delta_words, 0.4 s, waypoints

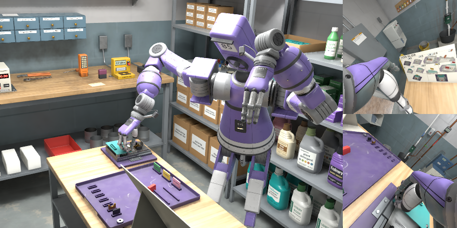R -166 764 1579, 1 100 0, -75 1 -66, 13, tips 15 33 124, 25 60 126, 6 62 126, -10 43 56. L 248 380 1057, 0 100 0, 39 0 92, 96, tips 15 12 123, 21 -106 124, 4 -106 125, -13 -107 122. Base. Camera 834, 1 35 94, 100 -4 0

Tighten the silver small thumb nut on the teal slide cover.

R right 1 cw 25 tipleft 1 close 13t505513496i497489496m500489495r500500500 L up 1 tipaway 0 B500500500
